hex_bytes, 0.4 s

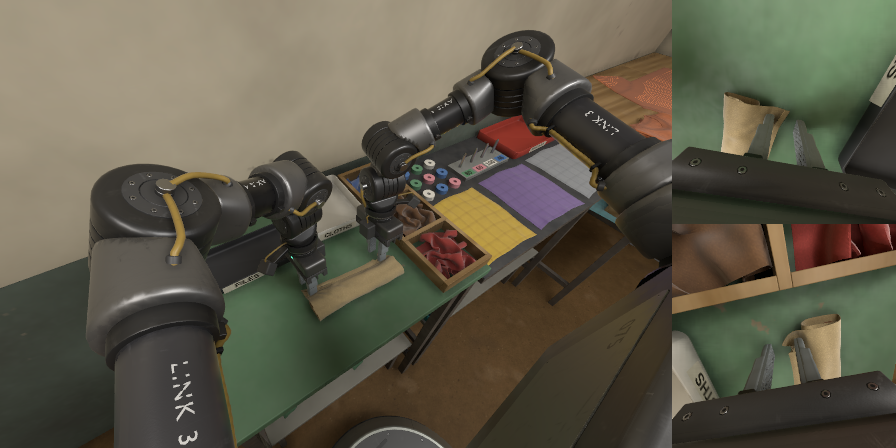R 128 595 456, 8 99 -10, 57 -13 -81, 28. L -36 595 359, 9 99 -10, -56 13 82, 27. Base. Camera 615, 3 74 67, 100 -5 0

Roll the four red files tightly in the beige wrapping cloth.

80785E6D689680480095C7FB7986EF76B808802966800800800
